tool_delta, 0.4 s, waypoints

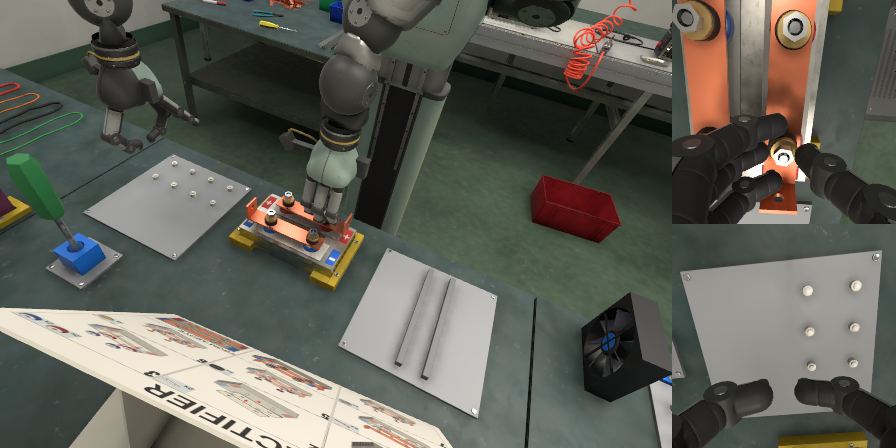R -298 390 535, 0 100 -1, 45 1 89, 13, tips 0 -16 129, 23 102 129, 0 14 130, -23 101 130. L 38 429 449, -1 100 2, 44 -1 90, 18, tips 0 17 145, 23 -7 145, 0 -18 147, -23 -7 144. Base. Camera 517, 9 72 69, 99 -12 0

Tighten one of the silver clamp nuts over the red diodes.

R500500500500500501499t500501499i500500500m500500500r500501499 L499501492501501419497t500499500i500493502m500503500r500493502 B500500500
